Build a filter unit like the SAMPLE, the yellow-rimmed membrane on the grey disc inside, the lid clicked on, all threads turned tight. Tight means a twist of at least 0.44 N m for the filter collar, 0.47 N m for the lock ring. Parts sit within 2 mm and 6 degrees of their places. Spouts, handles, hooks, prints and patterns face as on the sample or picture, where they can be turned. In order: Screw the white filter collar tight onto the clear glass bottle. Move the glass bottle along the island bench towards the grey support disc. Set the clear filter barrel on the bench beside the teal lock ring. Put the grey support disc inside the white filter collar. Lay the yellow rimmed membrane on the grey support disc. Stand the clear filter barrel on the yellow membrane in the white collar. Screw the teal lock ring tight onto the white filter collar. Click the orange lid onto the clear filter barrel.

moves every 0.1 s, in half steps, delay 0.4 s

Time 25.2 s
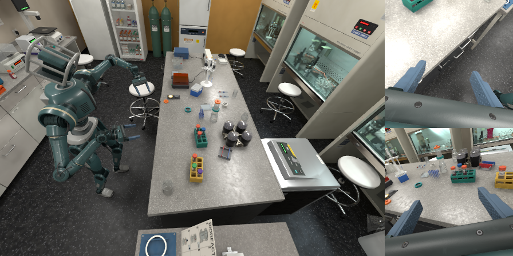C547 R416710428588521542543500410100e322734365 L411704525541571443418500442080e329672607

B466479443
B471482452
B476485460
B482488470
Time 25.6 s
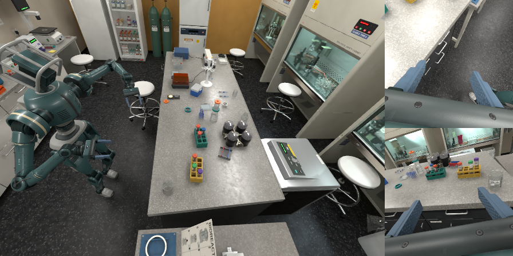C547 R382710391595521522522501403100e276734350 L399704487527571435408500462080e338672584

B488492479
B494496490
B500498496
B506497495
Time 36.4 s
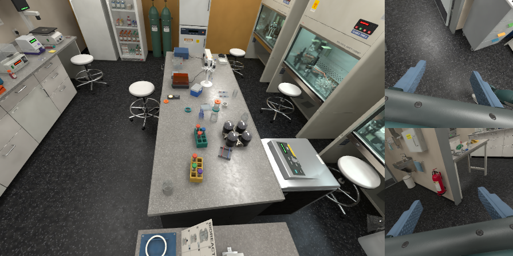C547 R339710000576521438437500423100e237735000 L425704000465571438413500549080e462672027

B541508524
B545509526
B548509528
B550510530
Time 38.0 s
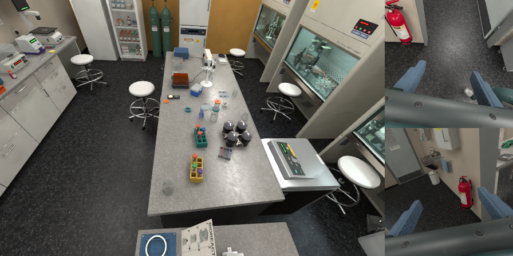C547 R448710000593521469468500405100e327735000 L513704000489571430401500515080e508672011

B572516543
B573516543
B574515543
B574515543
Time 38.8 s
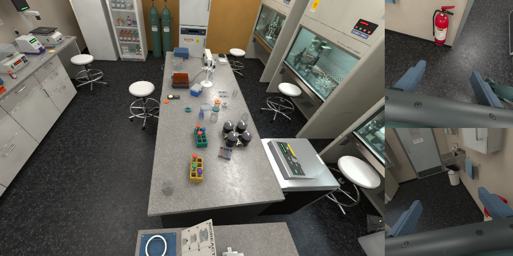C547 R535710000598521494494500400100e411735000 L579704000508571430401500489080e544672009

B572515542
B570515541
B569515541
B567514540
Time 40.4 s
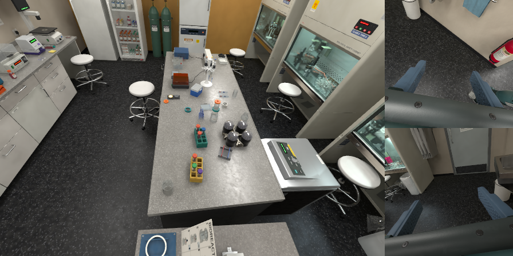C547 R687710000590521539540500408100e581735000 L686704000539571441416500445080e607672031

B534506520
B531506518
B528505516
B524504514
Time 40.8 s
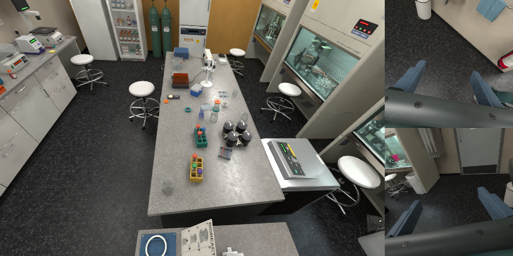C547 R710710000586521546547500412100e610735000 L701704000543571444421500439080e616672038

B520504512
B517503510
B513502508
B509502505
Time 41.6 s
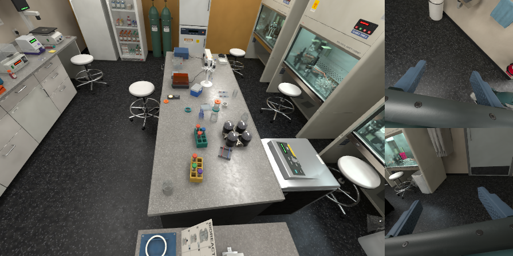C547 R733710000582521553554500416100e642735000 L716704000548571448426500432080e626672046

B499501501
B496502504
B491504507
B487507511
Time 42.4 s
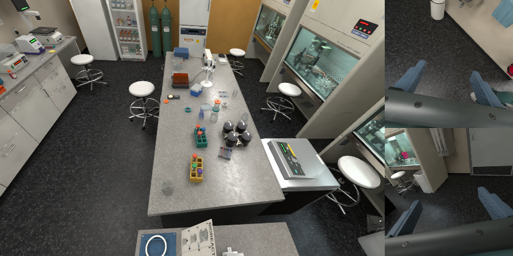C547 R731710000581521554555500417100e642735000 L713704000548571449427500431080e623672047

B466516526
B463518529
B459519532
B455520535
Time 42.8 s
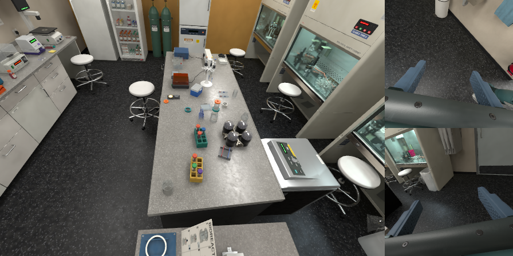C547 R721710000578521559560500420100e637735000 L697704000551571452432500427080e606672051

B452521538
B450523540
B447524542
B444525544
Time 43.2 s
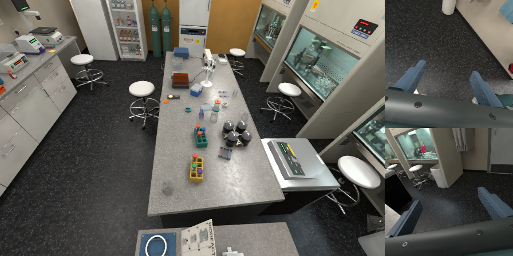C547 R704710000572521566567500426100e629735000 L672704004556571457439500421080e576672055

B442526546
B439527548
B438528549
B435528550
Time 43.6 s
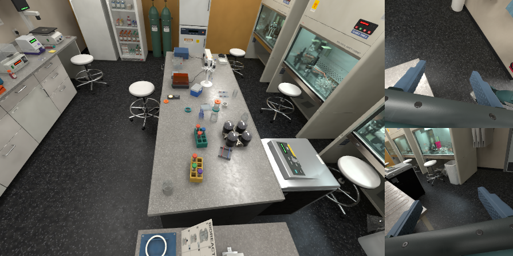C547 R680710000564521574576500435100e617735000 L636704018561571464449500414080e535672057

B435529551
B433529552
B433529553
B432530553
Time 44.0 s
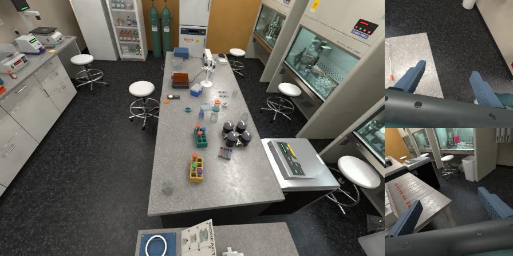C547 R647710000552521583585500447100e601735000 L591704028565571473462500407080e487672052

B432530553
B433529553
B433529553
B433530553
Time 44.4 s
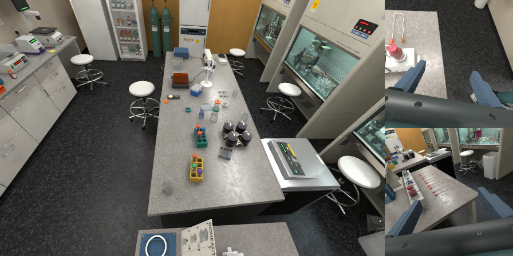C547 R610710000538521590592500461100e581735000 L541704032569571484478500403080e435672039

B434529551
B435529551
B437528550
B438527549
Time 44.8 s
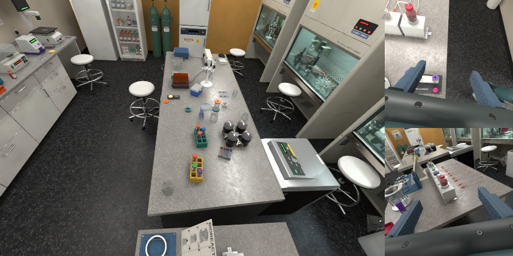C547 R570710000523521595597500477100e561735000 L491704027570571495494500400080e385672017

B441526546
B443526545
B446525543
B448523541
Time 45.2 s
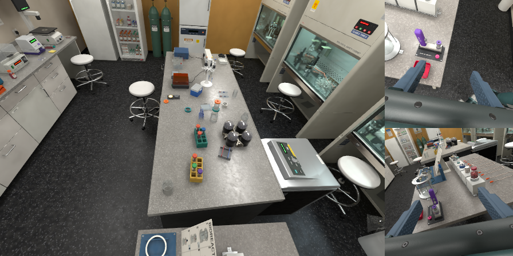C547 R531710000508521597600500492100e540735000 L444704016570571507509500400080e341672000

B451522538
B454521536
B457520533
B462518530
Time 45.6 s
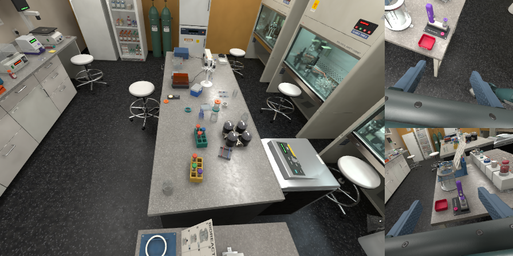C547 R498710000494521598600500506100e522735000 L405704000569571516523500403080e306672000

B466516528
B469514525
B472513522
B476511518
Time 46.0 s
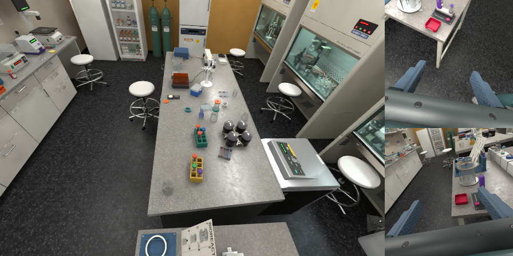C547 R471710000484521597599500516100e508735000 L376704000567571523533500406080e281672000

B481509515
B485507512
B490506509
B494504505
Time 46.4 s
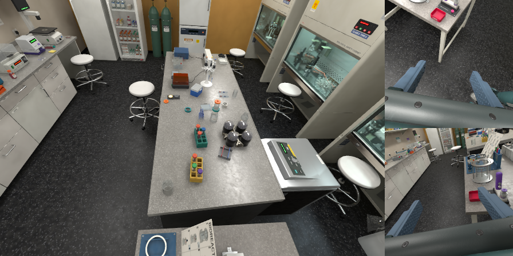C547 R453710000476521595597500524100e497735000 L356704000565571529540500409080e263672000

hold
B503501502
B509504504
B514507507
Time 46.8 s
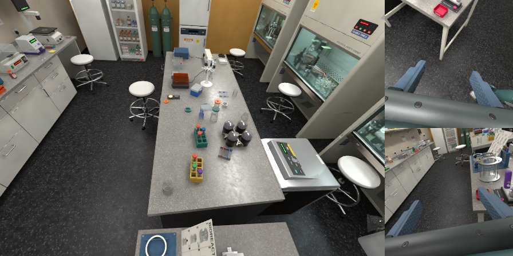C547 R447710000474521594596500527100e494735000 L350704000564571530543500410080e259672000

B520510510
B525513512
B530515514
B535518517
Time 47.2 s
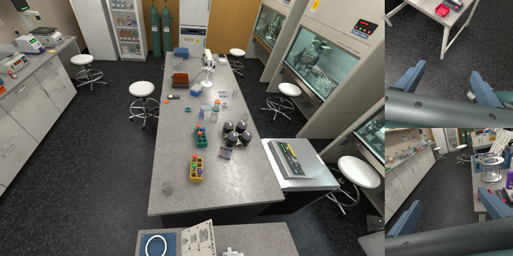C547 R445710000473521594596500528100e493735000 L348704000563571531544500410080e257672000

B540520520
B544522522
B548524523
B552527525
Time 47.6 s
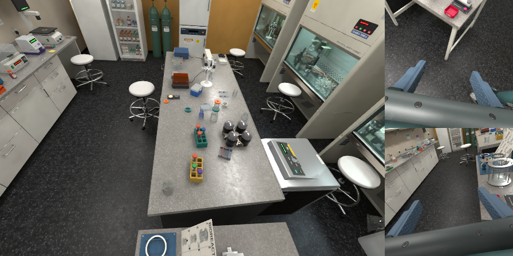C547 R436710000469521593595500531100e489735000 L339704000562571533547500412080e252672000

B555528526
B558530528
B560531529
B561532530
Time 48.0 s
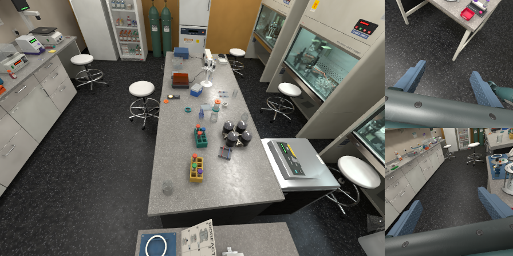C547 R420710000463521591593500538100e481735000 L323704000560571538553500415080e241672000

B563532531
B564533532
B564533531
B564534531
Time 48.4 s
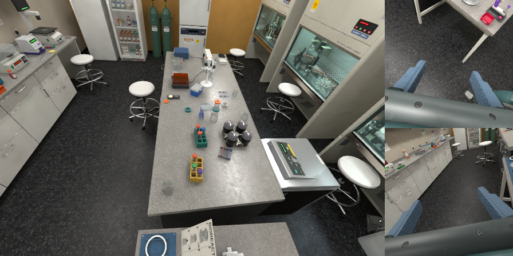C547 R397710025455521587589500546100e467735000 L300704017556571543560500420080e226672000

B564534531
B563533531
B561531530
B560530529
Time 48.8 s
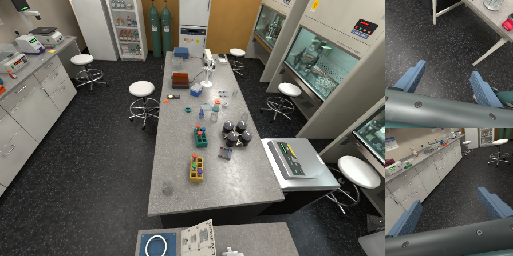C547 R369710056447521582584500554100e449735000 L273704039552571548568500426080e207672000

B557529528
B554528527
B551526525
B547524522
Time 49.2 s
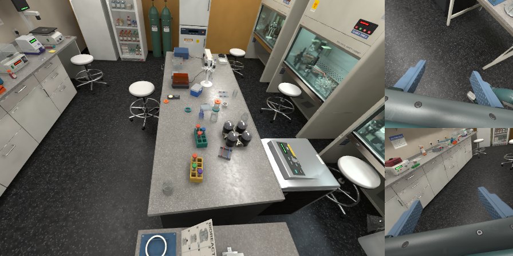C547 R339710083440521577579500562100e427735000 L244704057547571552574500433080e187672000

B543522520
B539520519
B534517517
B529514514
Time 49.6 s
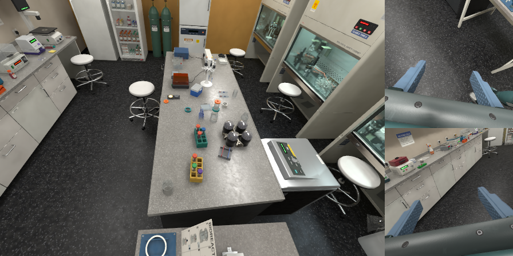C547 R308710106433521571573500568100e400735031 L216704072543571556580500440080e166672000

B524512511
B518509509
B513506507
B507503504
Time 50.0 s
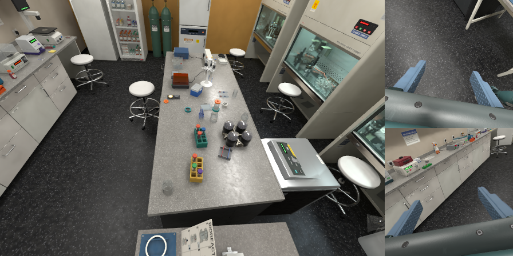C547 R289710118430521568569500572100e385735048 L199704079540571558583500444080e154672000

B503501501
B503500499
B506500499
B510500499
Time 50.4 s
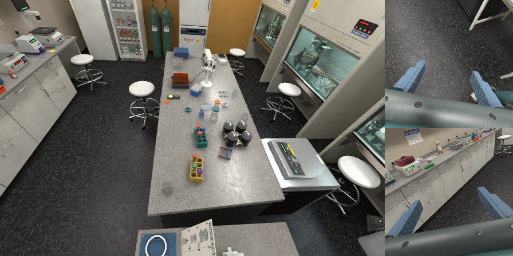C547 R281710122428521566568500573100e379735054 L192704082538571559584500446080e150672000

B514499499
B517499499
B521499498
B524499498
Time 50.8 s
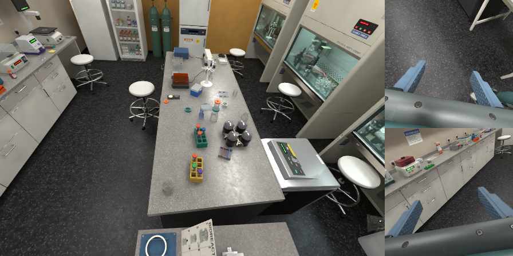C547 R281710125428521566568500573100e378735056 L192704084538571559584500446080e148672000

B527498497
B530498497
B534498497
B537498497
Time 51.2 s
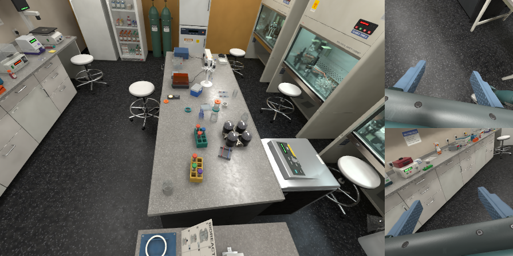C547 R279710131429521567568500573100e376735062 L190704092539571559584500445080e146672000

B540498496
B543498496
B547497495
B549497495
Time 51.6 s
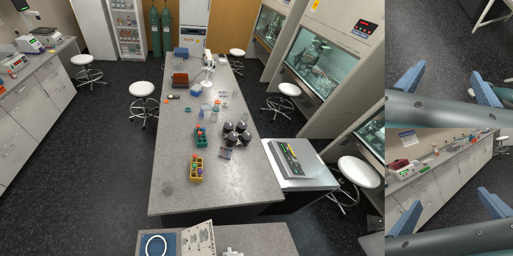C547 R276710145429521567569500572100e373735073 L186704106539571559583500445080e142672000

B552497495
B554497495
B556496495
B558496495
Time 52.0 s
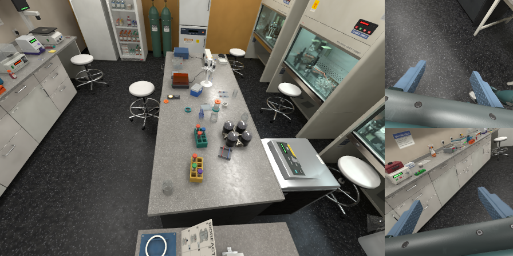C547 R271710163430521568570500571100e368735090 L181704125540571558582500443080e136672020

B562496494
B564497494
B565496494
B567496494
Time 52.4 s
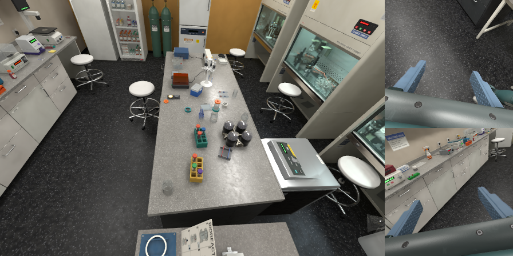C547 R266710186431521569571500570100e361735111 L176704150541571558582500442080e129672045

B569496493
B569496493
B571495493
B572495493
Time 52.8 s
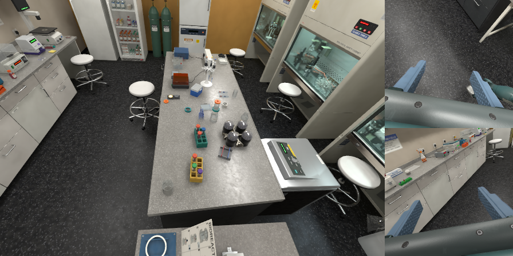C547 R261710213432521571572500569100e355735136 L169704179542571557580500441080e121672074

B573496493
B574496493
B575495493
B575495493
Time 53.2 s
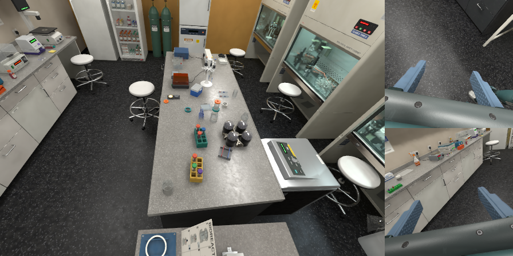C547 R255710243434521572574500568100e348735164 L163704210543571556579500439080e113672106

B575495493
B576496493
B575496493
B576495493
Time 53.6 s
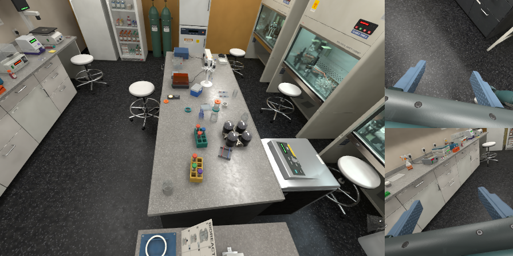C547 R250710275435521574575500566100e341735193 L158704244544571555578500437080e105672141

B575495493
B574495493
B573496493
B572496493
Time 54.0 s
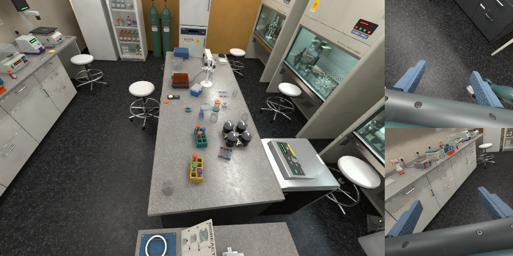C547 R246710307437521575577500564100e335735224 L152704279546571554576500436080e097672176

B571496493
B570495493
B569495493
B568496494
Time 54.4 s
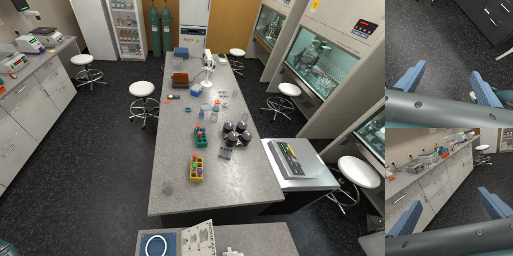C547 R242710339439521576578500563100e329735254 L148704313547571553575500434080e091672212

B566497494
B563496494
B562496494
B560496494
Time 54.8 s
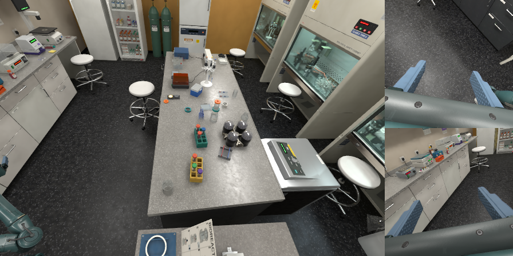C547 R240710369440521578579500561100e325735282 L145704345548571552574500432080e086672245

B557497494
B555497495
B553497495
B550497495
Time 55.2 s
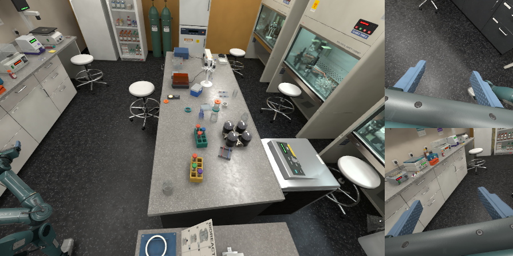C547 R238710397442521579580500559100e321735308 L143704373549571551572500431080e081672276

B547497496
B544497496
B541498496
B539498496
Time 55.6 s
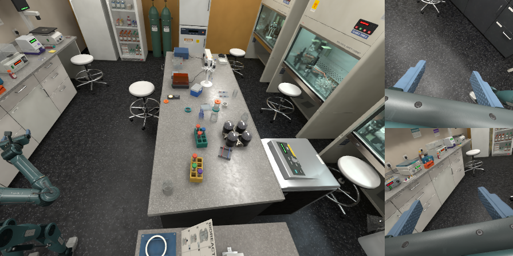C547 R236710420443521580581500558100e318735331 L141704398550571550571500430080e078672302

B535498497
B531498497
B528498497
B525499498
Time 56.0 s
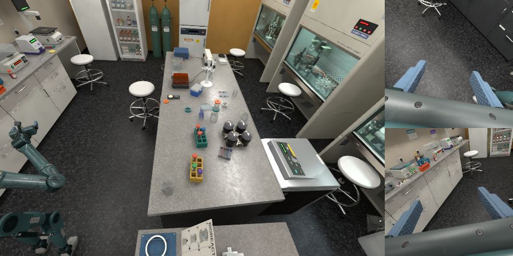C547 R236710439444521580582500557100e317735349 L140704418550571550570500429080e076672324

B522499498
B518499498
B515499498
B511499499
